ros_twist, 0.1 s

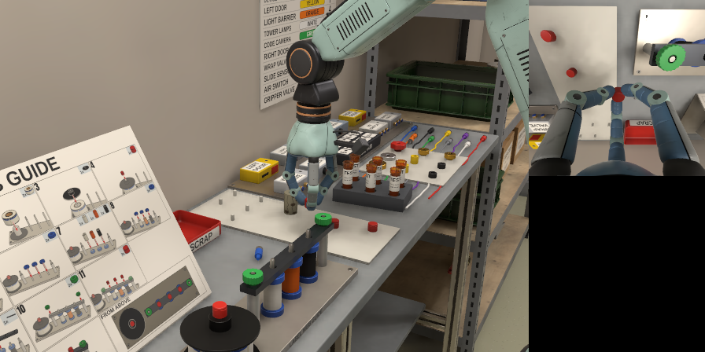R 423 -81 102, 0 1 -100, 48 87 1, 12, tips 0 -12 146, 13 8 147, -13 7 146. Base. Camera -57 858 543, 49 -80 -35, -85 -52 0

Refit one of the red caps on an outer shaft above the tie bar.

twist: {linear: {x: -0.052, y: 0.215, z: 0.106}, angular: {x: 0.00, y: 0.00, z: 0.00}}
gripper: {position: 0.000}
thumb: {thumb_x: 0.000, thumb_y: 0.000, thumb_z: 0.000}
index: {index_x: 0.000, index_y: 0.000, index_z: 0.000}
middle: {middle_x: 0.000, middle_y: 0.000, middle_z: 0.000}
cmd_vel: {linear: {x: 0.000, y: 0.000}, angular: {z: 0.00}}
